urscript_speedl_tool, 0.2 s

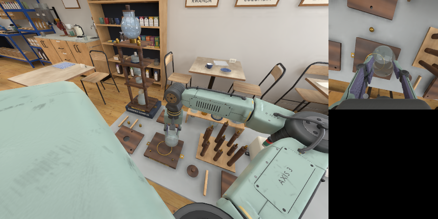R 44 484 361, 0 100 1, 99 0 -14, 48. Base. Head 48 42. Camera 614, 0 67 75, 100 0 0

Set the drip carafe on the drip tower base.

speedl(in_tool([-0.103, -0.097, 0.000, 0.00, -0.01, -0.04]), a=5)
rq_move(164)
set_base([0.000, 0.000, 0.00])
set_head([0.00, 0.00])
